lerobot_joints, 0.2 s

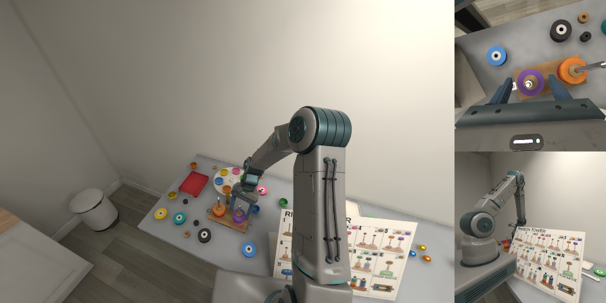R joints 0 39 18 115 9 48 35, 405 161 93, -42 19 -89, 42 91 -1, 70. Torso joints 610. Base. Camera 8 162 780, 75 10 -65, 13 -99 0
{"j1.pos": -0.4, "j2.pos": 39.4, "j3.pos": 18.1, "j4.pos": 115.4, "j5.pos": 8.5, "j6.pos": 48.3, "j7.pos": 34.8, "grip.pos": 64, "t1.pos": 609.8, "forward.pos": 0.0, "left.pos": 0.0, "turn_left.pos": 0.0}

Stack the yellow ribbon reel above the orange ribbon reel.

{"j1.pos": -0.5, "j2.pos": 35.2, "j3.pos": 18.9, "j4.pos": 115.7, "j5.pos": 9.5, "j6.pos": 51.9, "j7.pos": 35.8, "grip.pos": 63, "t1.pos": 609.9, "forward.pos": 0.0, "left.pos": 0.0, "turn_left.pos": 0.0}
